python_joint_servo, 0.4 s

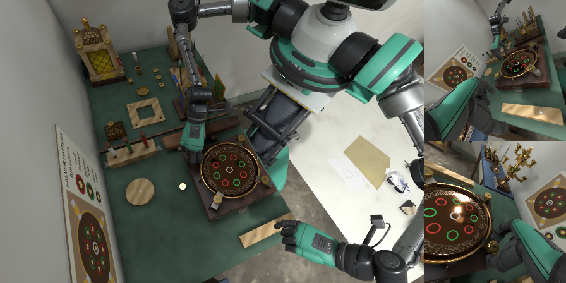R joints 86 47 -96 108 60 -47 33, 504 -67 99, -1 -1 -100, 79 62 -1, 35, tips 15 22 124, 24 72 125, 6 72 125, -10 40 66, -21 39 60. L joints 61 65 -50 79 119 -77 -71, 516 320 178, 5 -18 -98, -24 95 -18, 48, tips 15 -4 125, 15 -89 125, 6 -44 74, -9 -40 66, -21 -39 59. Torso joints 262. Base. Camera 755 188 805, -40 -31 -86, -71 70 8
right.servo_j([1.505, 0.816, -1.678, 1.882, 1.048, -0.825, 0.580])
right.gripper.move(0.035)
right.move_thumb(0.015, 0.022, 0.124)
right.move_index(0.024, 0.072, 0.125)
right.move_middle(0.006, 0.072, 0.125)
right.move_ring(-0.010, 0.040, 0.066)
right.move_little(-0.021, 0.039, 0.060)
left.servo_j([1.062, 1.138, -0.873, 1.382, 2.081, -1.337, -1.245])
left.gripper.move(0.048)
left.move_thumb(0.015, -0.004, 0.125)
left.move_index(0.015, -0.089, 0.125)
left.move_middle(0.006, -0.044, 0.074)
left.move_ring(-0.009, -0.040, 0.066)
left.move_little(-0.021, -0.039, 0.059)
torso.move(0.262)
base.move(0.000, 0.000, 0.000)

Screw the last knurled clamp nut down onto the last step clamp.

right.servo_j([1.507, 0.823, -1.676, 1.889, 1.049, -0.827, 0.580])
right.gripper.move(0.009)
right.move_thumb(0.016, 0.036, 0.122)
right.move_index(0.023, 0.063, 0.124)
right.move_middle(0.006, 0.063, 0.124)
right.move_ring(-0.010, 0.040, 0.065)
right.move_little(-0.021, 0.039, 0.059)
left.servo_j([1.061, 1.139, -0.873, 1.384, 2.081, -1.336, -1.244])
left.gripper.move(0.047)
left.move_index(0.015, -0.090, 0.125)
left.move_little(-0.021, -0.039, 0.060)
